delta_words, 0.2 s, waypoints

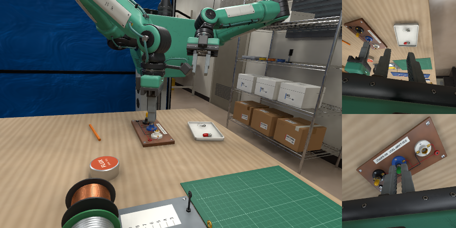R -45 191 570, -1 100 0, -8 0 -100, 9. L 104 72 732, -10 83 -55, 98 0 -18, 30. Camera 241, 2 30 95, 100 -5 0

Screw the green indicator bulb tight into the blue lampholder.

R up 1 away 1 tipaway 0 open 15 L right 0
